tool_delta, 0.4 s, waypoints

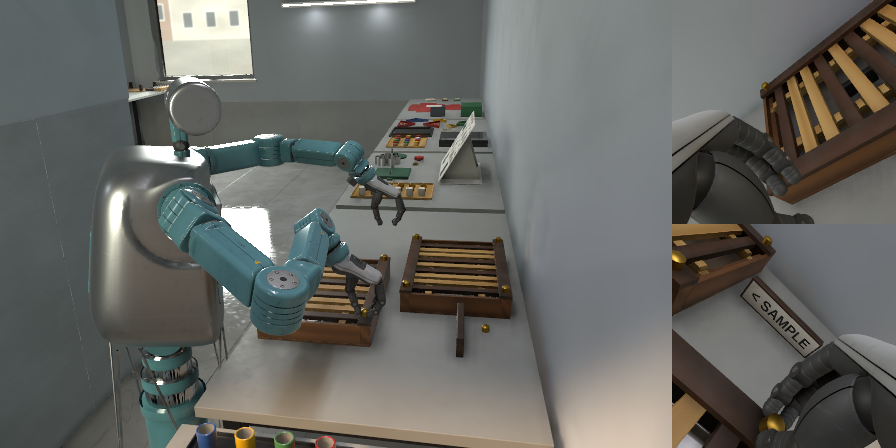R 44 604 1156, -1 100 0, 98 1 -19, 10, tips 16 32 124, 24 57 125, 6 58 125. L 132 546 1599, 0 100 1, -100 0 -5, 27, tips 15 -26 124, 24 -68 125, 6 -68 125. Base. Camera 686, -1 33 95, 100 4 0

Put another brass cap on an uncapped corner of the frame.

R500500504500500500490t501510497i499495498m500495498 L500500500500500500499t500499500i500500500m500501500 B500500500
